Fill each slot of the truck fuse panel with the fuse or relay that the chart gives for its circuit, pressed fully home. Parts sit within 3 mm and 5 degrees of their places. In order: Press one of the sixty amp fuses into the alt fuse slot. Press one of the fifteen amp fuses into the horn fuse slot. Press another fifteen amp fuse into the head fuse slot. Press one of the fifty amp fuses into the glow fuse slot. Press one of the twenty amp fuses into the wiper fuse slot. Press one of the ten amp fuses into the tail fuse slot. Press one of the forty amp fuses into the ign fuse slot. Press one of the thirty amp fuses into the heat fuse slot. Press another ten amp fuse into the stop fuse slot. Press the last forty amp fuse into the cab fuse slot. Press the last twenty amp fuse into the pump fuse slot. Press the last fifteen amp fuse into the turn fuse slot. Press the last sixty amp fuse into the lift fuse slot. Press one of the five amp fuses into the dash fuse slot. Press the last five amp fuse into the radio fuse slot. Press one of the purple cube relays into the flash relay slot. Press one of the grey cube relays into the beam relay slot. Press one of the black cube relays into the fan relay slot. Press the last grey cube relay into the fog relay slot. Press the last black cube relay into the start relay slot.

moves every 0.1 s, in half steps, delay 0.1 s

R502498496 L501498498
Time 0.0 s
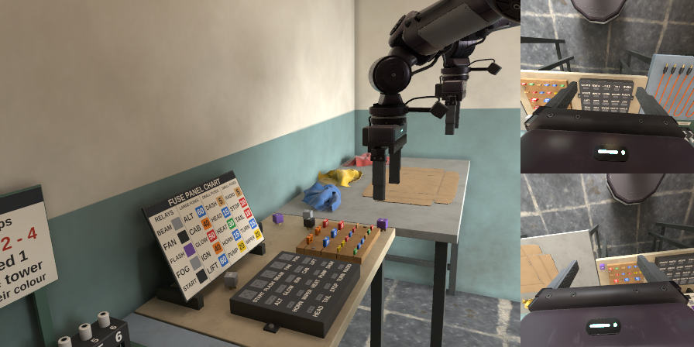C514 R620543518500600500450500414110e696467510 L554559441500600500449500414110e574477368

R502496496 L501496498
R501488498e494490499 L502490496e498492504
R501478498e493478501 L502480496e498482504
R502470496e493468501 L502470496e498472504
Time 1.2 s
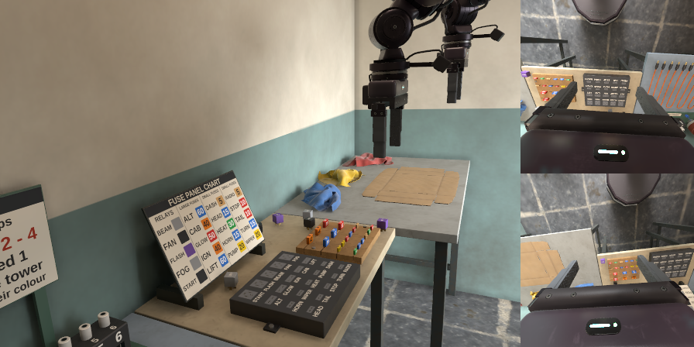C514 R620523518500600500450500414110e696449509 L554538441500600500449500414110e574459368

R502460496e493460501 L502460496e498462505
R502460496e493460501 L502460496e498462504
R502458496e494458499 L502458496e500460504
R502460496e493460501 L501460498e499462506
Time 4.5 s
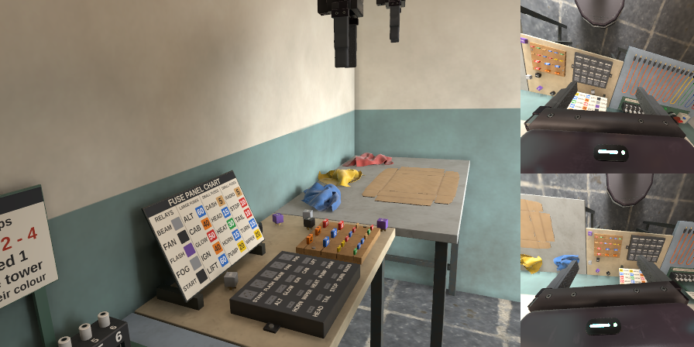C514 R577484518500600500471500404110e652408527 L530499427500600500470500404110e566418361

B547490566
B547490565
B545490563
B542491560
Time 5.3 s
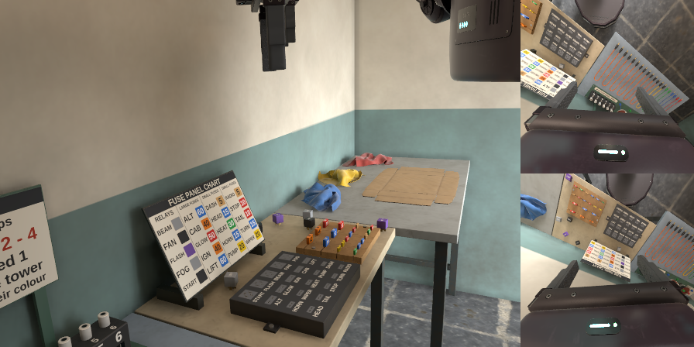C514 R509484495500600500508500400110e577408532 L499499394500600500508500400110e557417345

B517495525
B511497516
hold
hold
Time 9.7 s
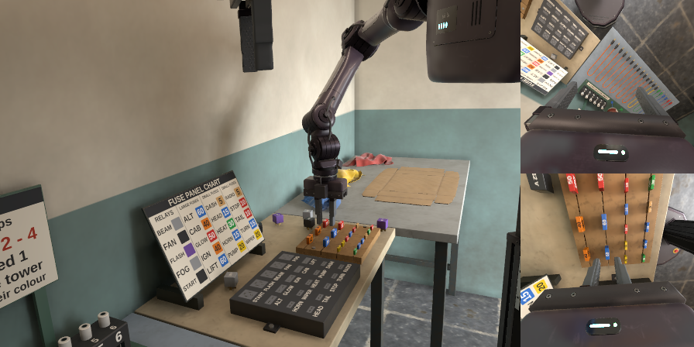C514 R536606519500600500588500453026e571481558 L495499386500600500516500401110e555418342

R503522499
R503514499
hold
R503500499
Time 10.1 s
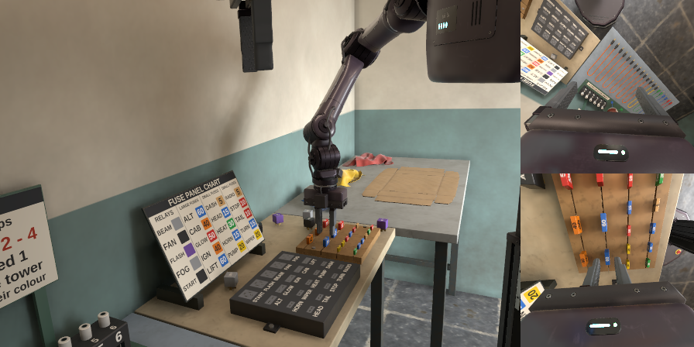C514 R536612519500600500588500453026e571486556 L495499386500600500516500401110e555418342

hold
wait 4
R503496497
hold
hold
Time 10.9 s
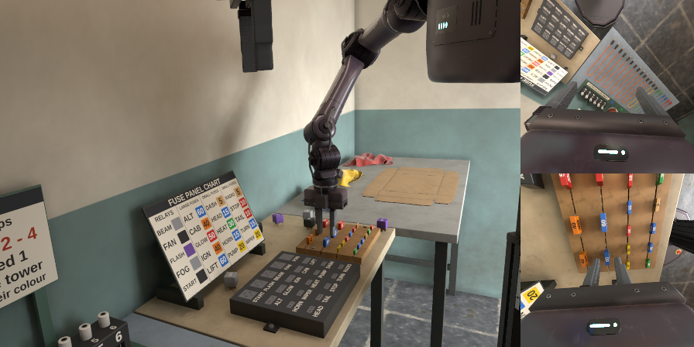C514 R536612518500600500588500453026e571486556 L495499386500600500516500401110e555418342

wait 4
R501516498
R501530498
R503530499
R500520500500500500474
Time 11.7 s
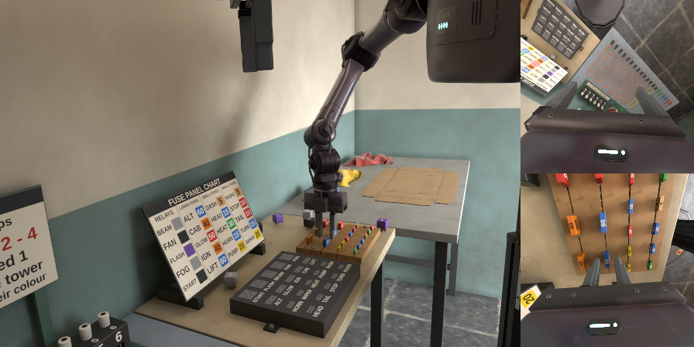C514 R536615518500600500588500453026e571489555 L495499386500600500516500401110e555418342

R501510498
hold
R503498499
hold
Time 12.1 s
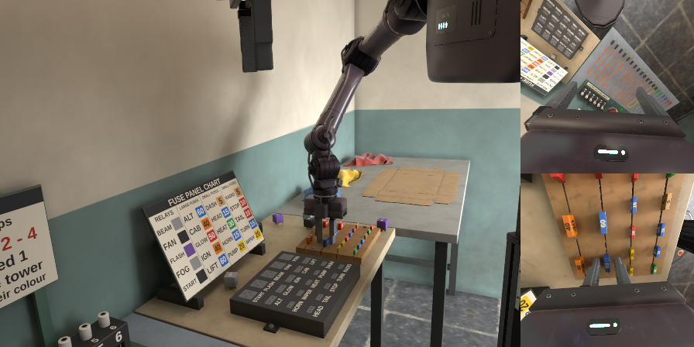C514 R536618518500600500588500453026e571491554 L495499386500600500516500401110e555418342

hold
hold
hold
R503496499
R503478499
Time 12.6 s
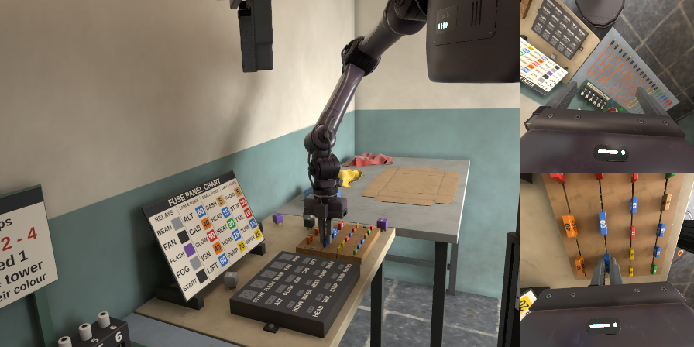C514 R536618518500600500588500453008e571491554 L495499386500600500516500401110e555418342

R502460496
R495454487
R484458471
R472470446
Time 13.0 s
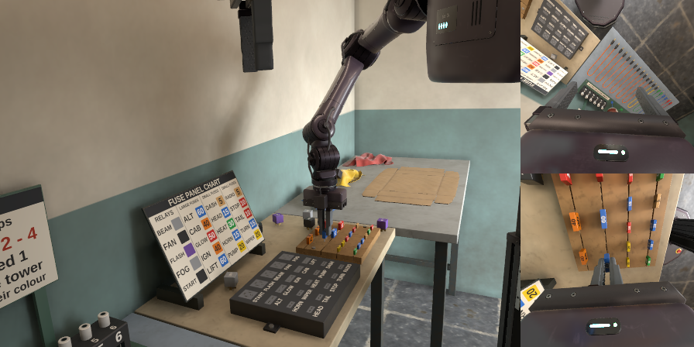C514 R535610517500600500588500453008e571487556 L495499386500600500516500401110e555418342

R457480420
R449490403e461566461
R443496396
R441498393
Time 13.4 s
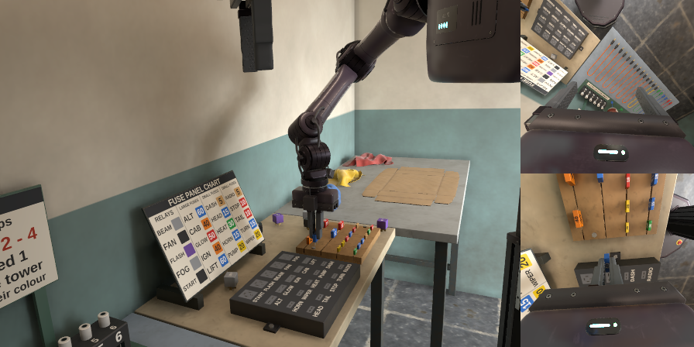C514 R525607499500600500588500453008e566495551 L495499386500600500516500401110e555418342

R442498393
R445498392
R445498392
R444498394
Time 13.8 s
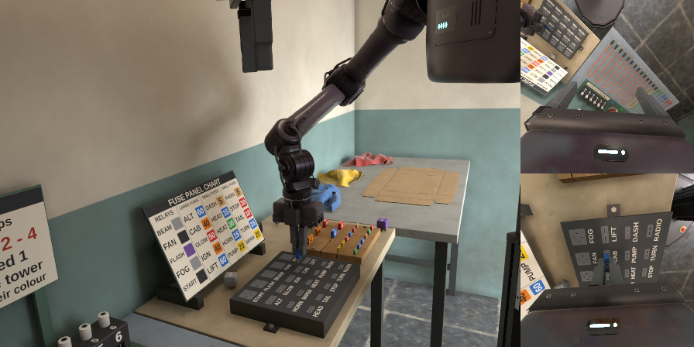C514 R512607475500600500588500453008e554510535 L495499386500600500516500401110e555418342

R444498399
R451500408
R459502420
R469504438
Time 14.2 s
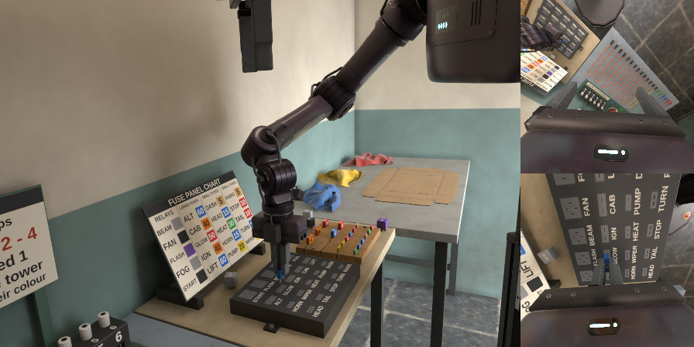C514 R500607453500600500588500453008e543517515 L495499386500600500516500401110e556418342

R475504454
R483506469
R491508481
R499506493
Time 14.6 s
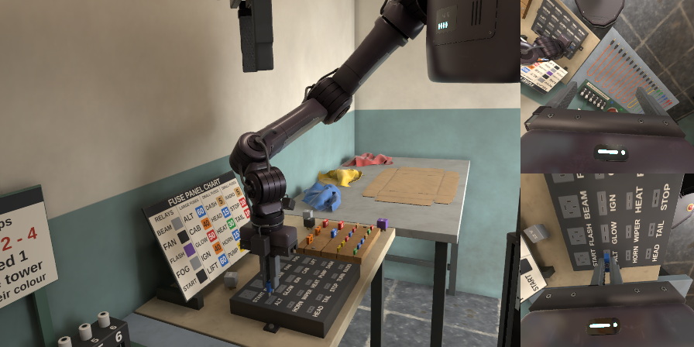C514 R495609444500600500588500453008e538518503 L495499385500600500516500401110e556418342

R501502498
hold
R502500501
hold
hold
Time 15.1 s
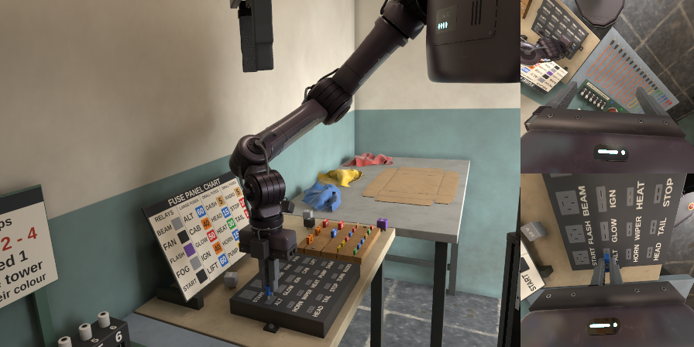C514 R495610443500600500588500453008e538518501 L495499386500600500516500401110e556418342

hold
hold
R504498502
R503498503
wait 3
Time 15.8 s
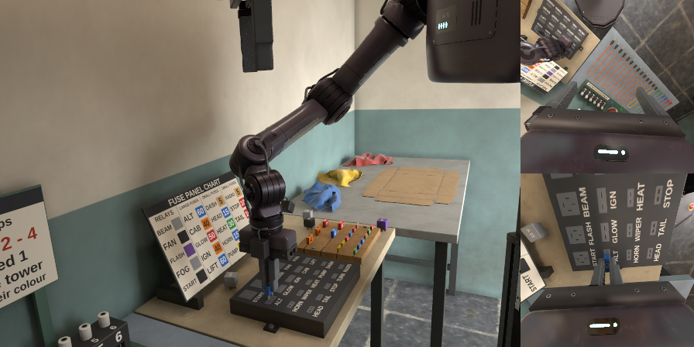C514 R495610444500600500588500453008e538518502 L495499386500600500516500401110e556418342

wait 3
R503504499
R503508499
R504514500
R504518502
R505522502
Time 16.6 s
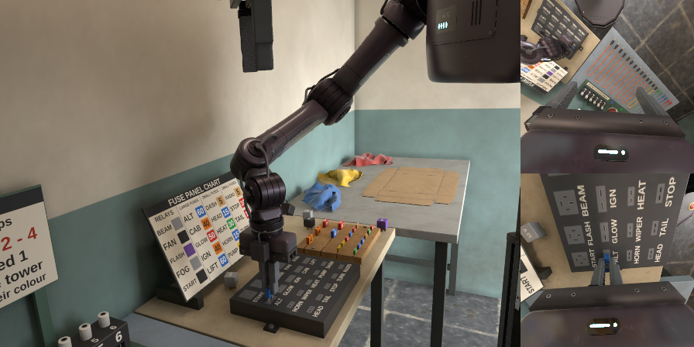C514 R495612443500600500588500453008e538518501 L495499386500600500516500401110e556418342

R507524503
R505526502
R504522500
hold
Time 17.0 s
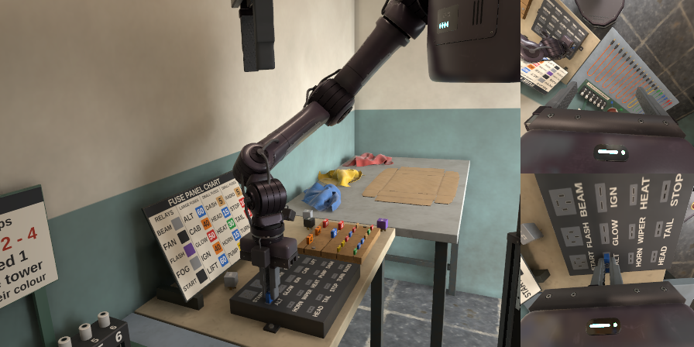C514 R495614443500600500588500453008e538519500 L495499386500600500516500401110e555418342

hold
R504510502
R502500501
R502498501
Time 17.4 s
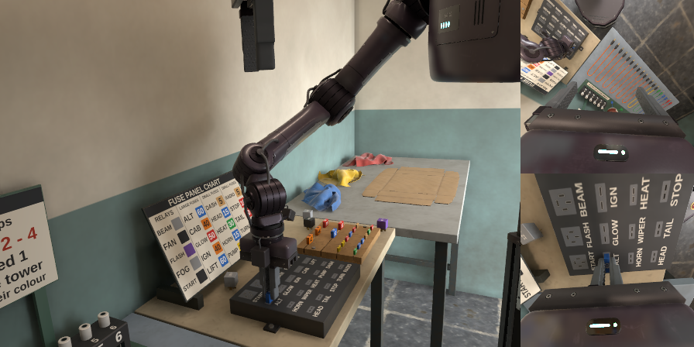C514 R495614443500600500588500453008e538519500 L495499386500600500516500401110e555418342

hold
hold
hold
R503498499499500502512
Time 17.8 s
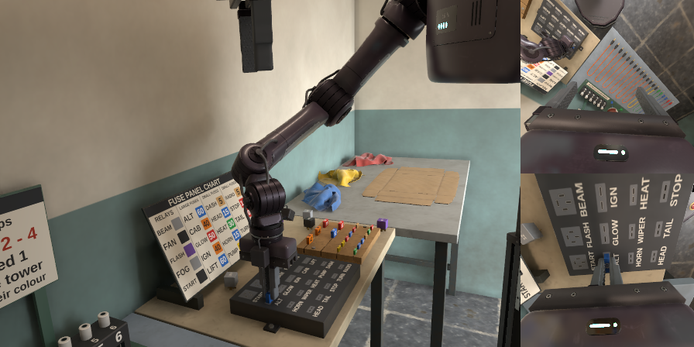C514 R495614443500600500588500453008e538519500 L495499385500600500516500401110e556418342

hold
R502498501500500500500
hold
hold
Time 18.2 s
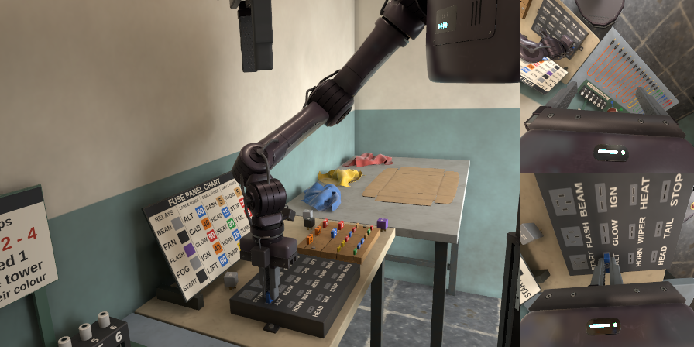C514 R495614443500600500588500453009e538519500 L495499386500600500516500401110e556418342

hold
R504494502
R510474511
R521454527
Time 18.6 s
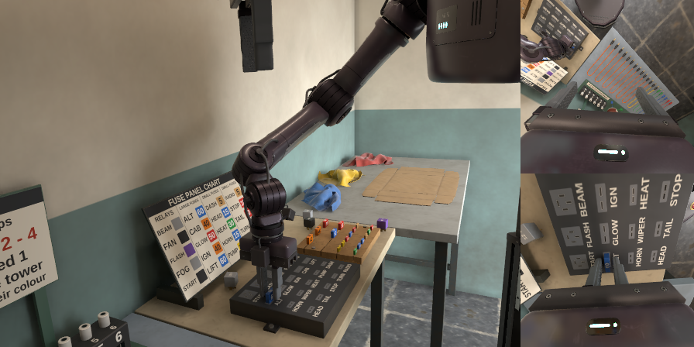C514 R495614443500600500588500453020e538519501 L495499385500600500516500401110e556418342

R537456549500500500503
R552468571e527486578
R564482588
R570494594
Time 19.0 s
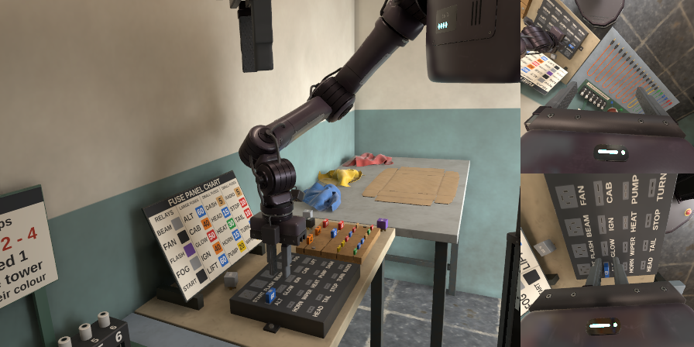C514 R502605454499600500588501453020e543517514 L495499385500600500516500401110e556418342

R570500594
R570500594
R570500594
R568500594
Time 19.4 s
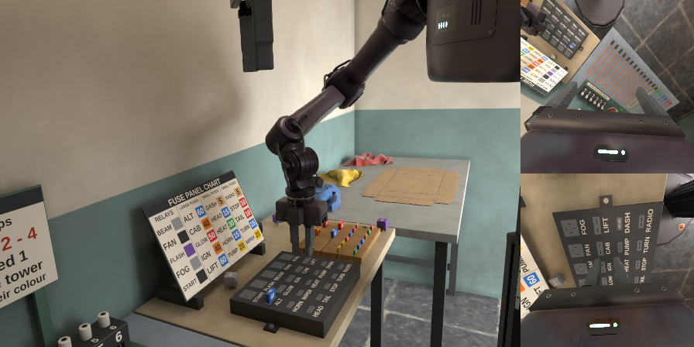C514 R517605475500600500588500453023e555511535 L495499386500600500516500401110e556418342

R568500594
R570500594
R570500594
R569500592
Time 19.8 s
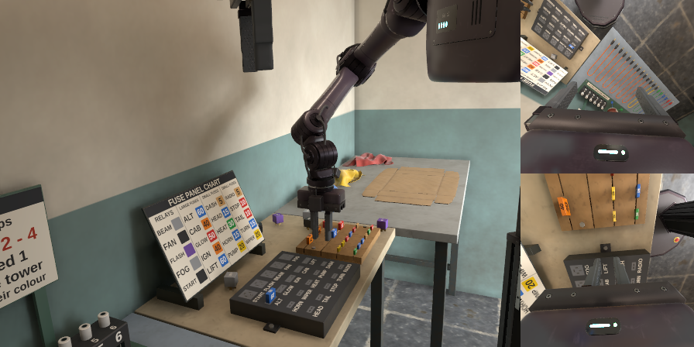C514 R531605496500600500588500453023e567496551 L495499386500600500516500401110e555418342

R569504592
R568512589
R559520579
R551526568
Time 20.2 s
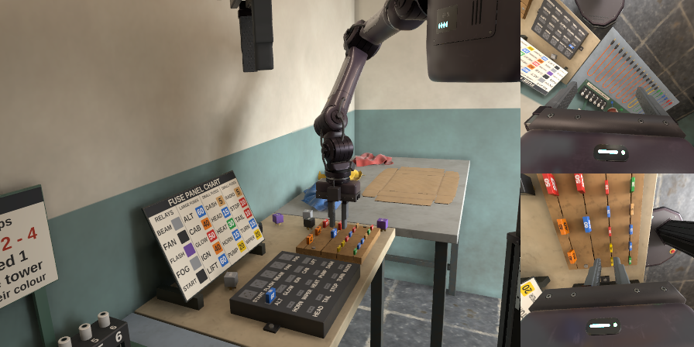C514 R546606517500600500588500453023e573478559 L495499386500600500516500401110e555418342

R541530555
R533530543
R523524528
R515514515
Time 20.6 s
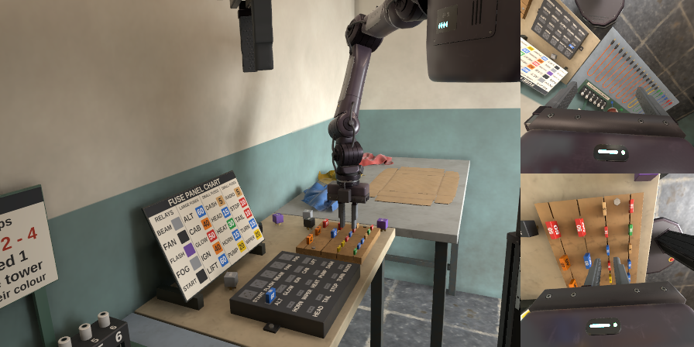C514 R555613530500600500588500453023e574475560 L495499386500600500516500401110e555418342

R508506506
hold
hold
hold
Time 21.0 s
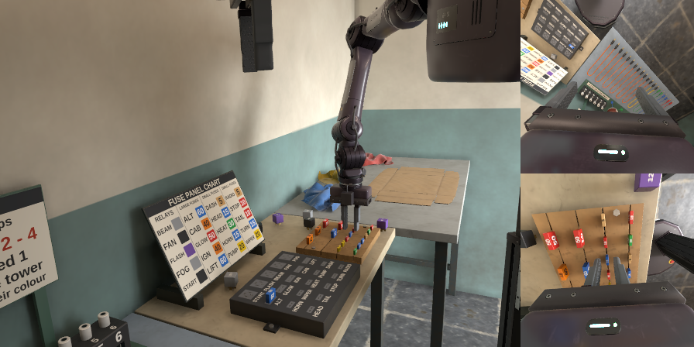C514 R556615533500600500588500453023e575476559 L495499386500600500516500401110e555418342

hold
hold
R500498496
hold
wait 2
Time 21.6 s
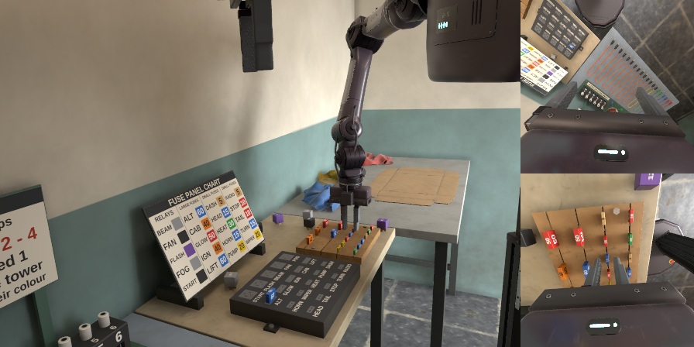C514 R556615532500600500588500453023e575477559 L495499386500600500516500401110e555418342

R503510499
R503520499
R503520499
R502514501500500500477
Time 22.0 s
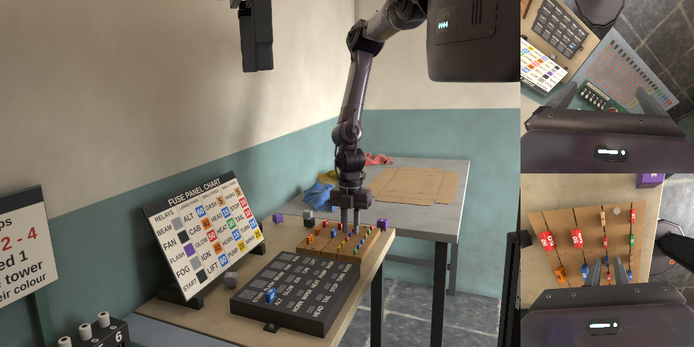C514 R556618532500600500588500453023e575479559 L495499386500600500516500401110e555418342

hold
hold
hold
hold
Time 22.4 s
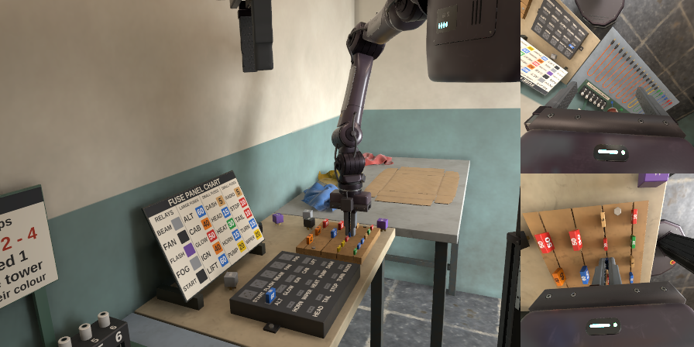C514 R556619533500600500588500453004e575481559 L495499386500600500516500401110e555418342

hold
R501496498
R501480498
R500464496
R496462485
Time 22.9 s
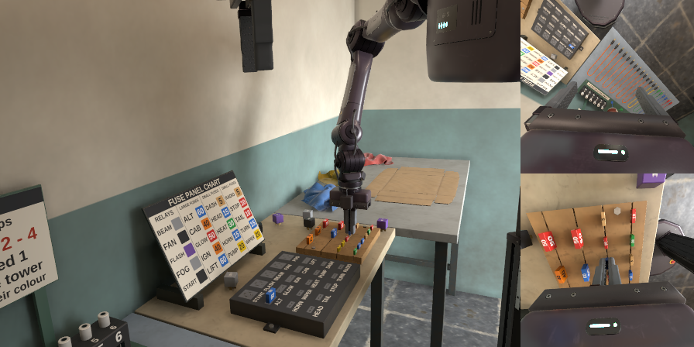C514 R556617532500600500588500453004e575479559 L495499386500600500516500401110e555418342

R488466468
R470472440
R453482413
R443492396
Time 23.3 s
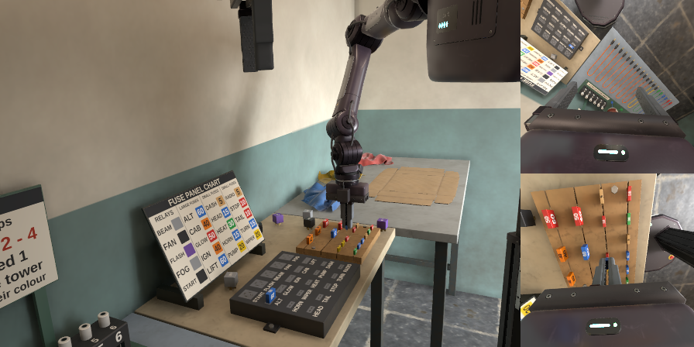C514 R551610523500600500588500453004e574476559 L495499386500600500516500401110e555418342

R439496387
R438498383e466592459
R438498383
R437498382
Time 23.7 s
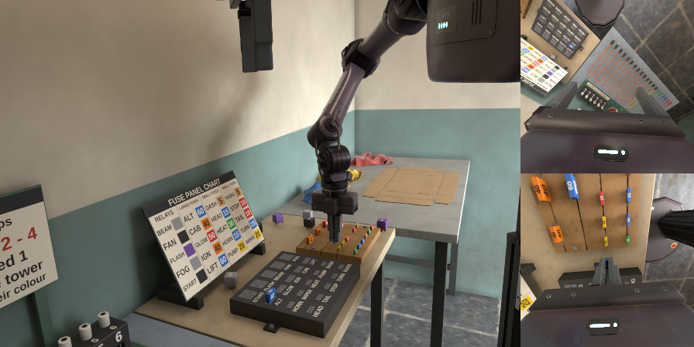C514 R537609498500600500588500453004e570493553 L495499386500600500516500401110e555418342

R438498385
R438498385
R439498385
R441500386
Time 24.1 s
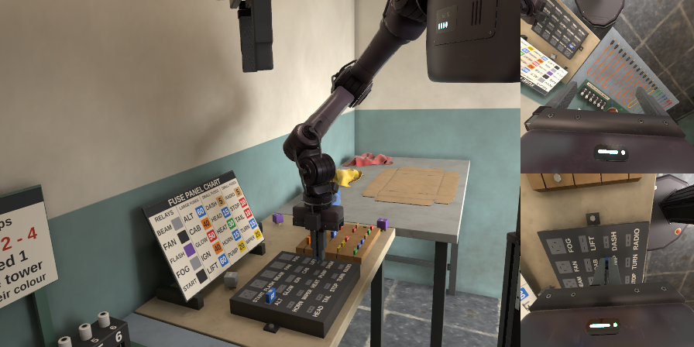C514 R523609472500600500588500453004e559512537 L495499386500600500516500401110e555418342

R440500388
R448500400
R455500414
R465504432
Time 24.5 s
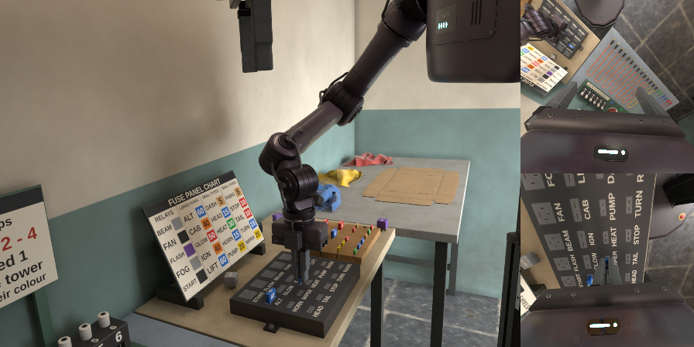C514 R511610449500600500588500453004e548521515 L495499385500600500516500401110e555418342

R475506447
R484508467
R489506480
R495506491
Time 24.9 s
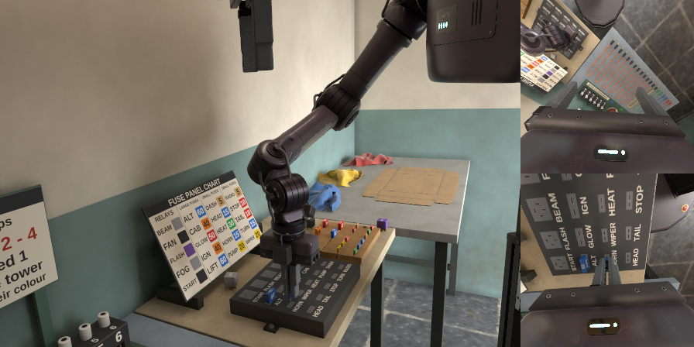C514 R505612438500600500588500453004e543522502 L495499385500600500516500401110e556418342

hold
hold
R504500502
hold
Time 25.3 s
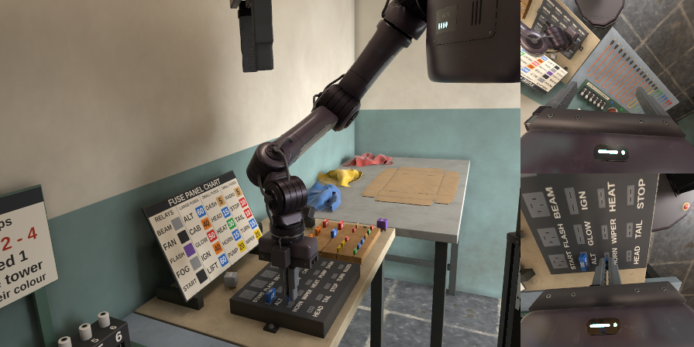C514 R505612438500600500588500453004e543522501 L495499386500600500516500401110e556418342

hold
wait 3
R503498503
hold
R502498501
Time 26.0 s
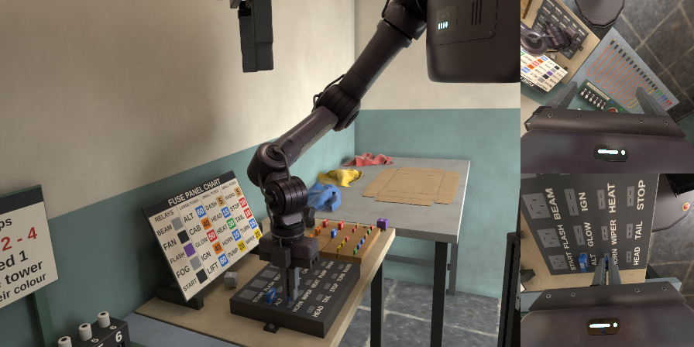C514 R505612438500600500588500453004e543522501 L495499385500600500516500401110e556418342

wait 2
R502504501
R504508502
R504514502
R504518502
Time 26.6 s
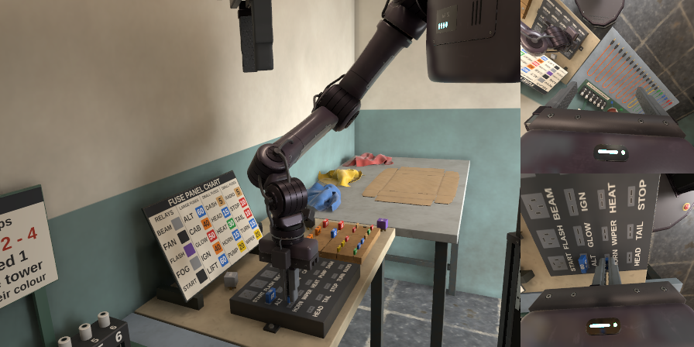C514 R505613438500600500588500453004e543522501 L495499386500600500516500401110e556418342

R505520502
R507522503
R505518502
R504516502
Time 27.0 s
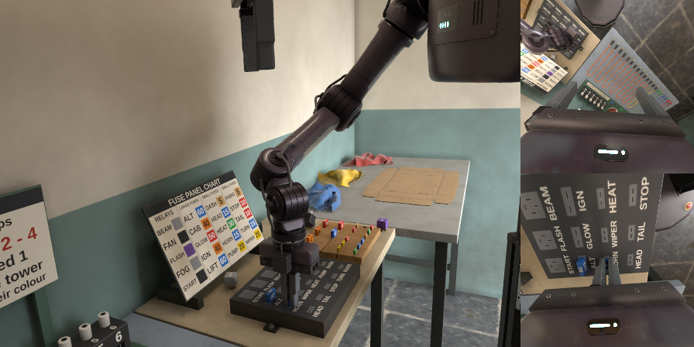C514 R505616438499600500588501453004e543523501 L495499386500600500516500401110e555418342

R502508501
R502500501
R502498501
hold
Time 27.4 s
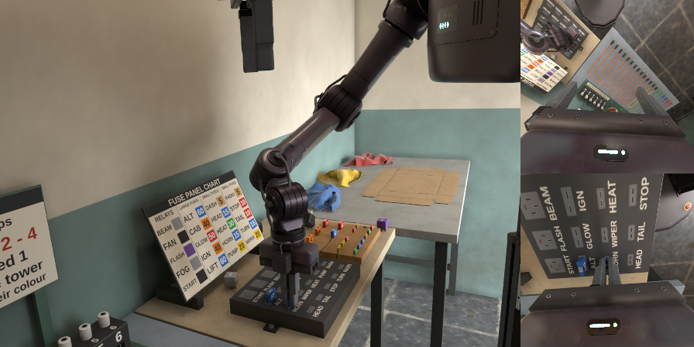C514 R505616438500600500588500453004e543523500 L495500386500600500516500401110e555418342

hold
R502498501501500503512
hold
R502498501500500500500
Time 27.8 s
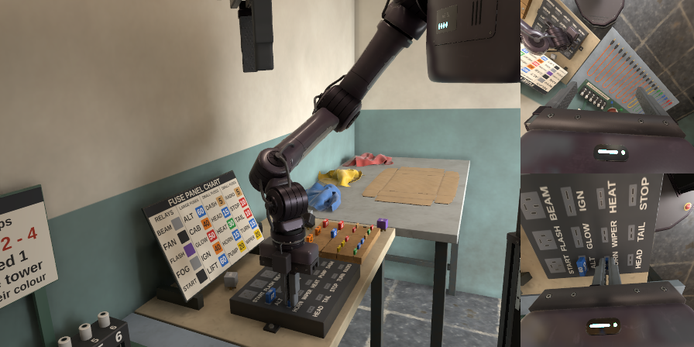C514 R505616438499600500588500453004e543523501 L495499386500600500516500401110e556418342

hold
hold
hold
R504494502500500500506
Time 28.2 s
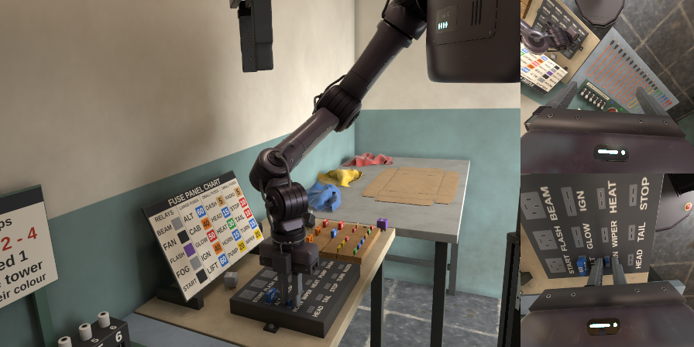C514 R505615438500600500588500453016e543523501 L495499385500600500516500401110e556418342

R512472512
R523450528e503490537
R542452554
R558466576
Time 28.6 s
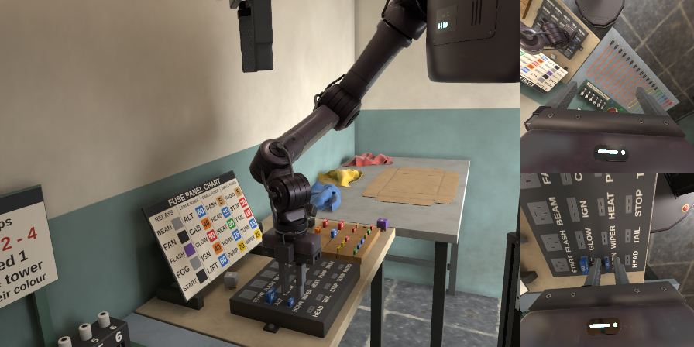C514 R507610441499600500588500453022e544522505 L495499385500600500516500401110e556417342

R570482594
R575494601
R579500603
R579500603
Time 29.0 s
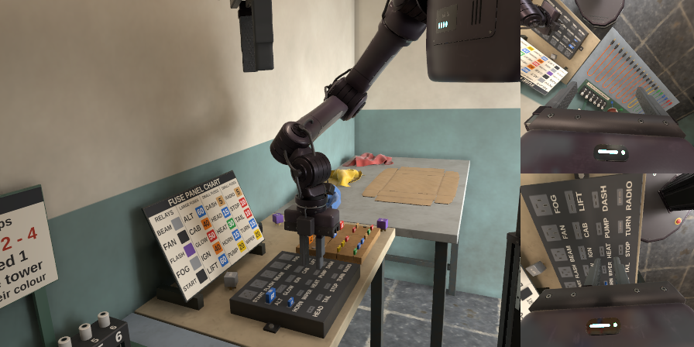C514 R521605460499600500588501453022e554518526 L495499386500600500516500401110e556417342

R577500602
R577502602
R576506600
R574512594
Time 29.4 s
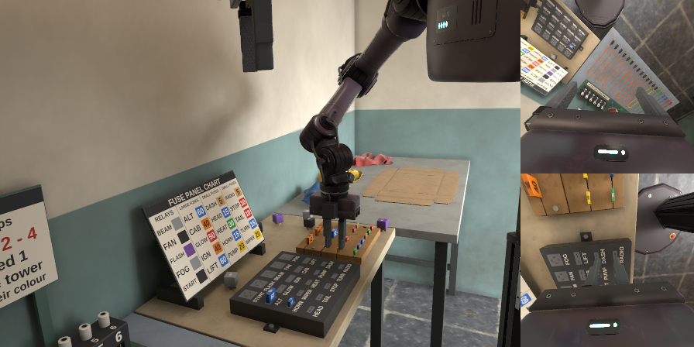C514 R538605484500600500588500453022e567503547 L495499386500600500516500401110e555418342

R567520585
R559526574
R546530560
R534528546
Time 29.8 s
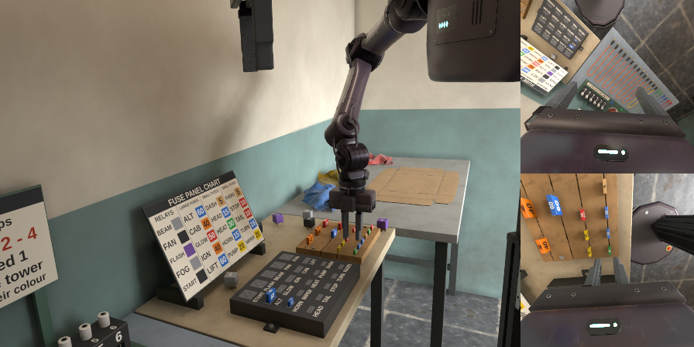C514 R552610503500600500588500453022e574488556 L495499386500600500516500401110e555418342

R524522530
R515514515
R508506506
hold
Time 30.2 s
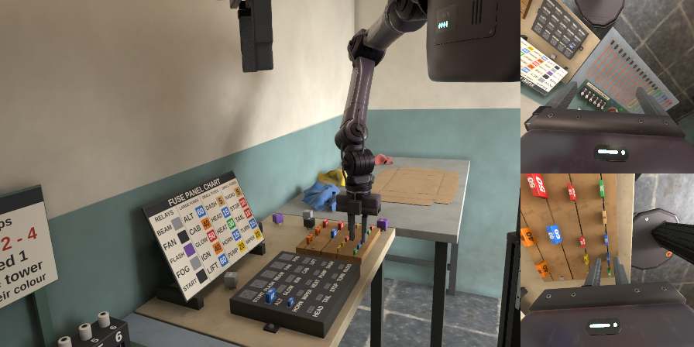C514 R557615511500600500588500453022e575486557 L495499386500600500516500401110e555418342

R503500499
hold
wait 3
R502498496
hold
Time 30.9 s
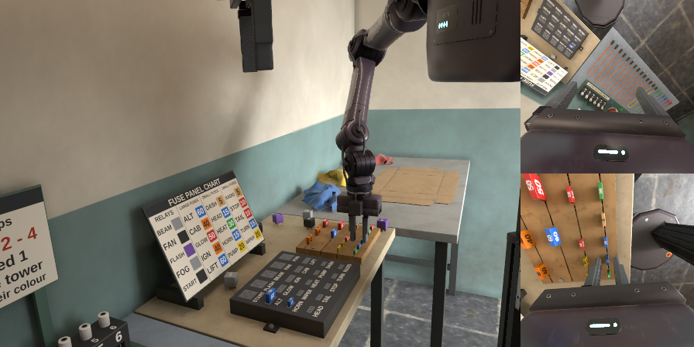C514 R557615511500600500588500453022e575486557 L495499386500600500516500401110e555418342

hold
hold
R501510498
R503520499
R503520499
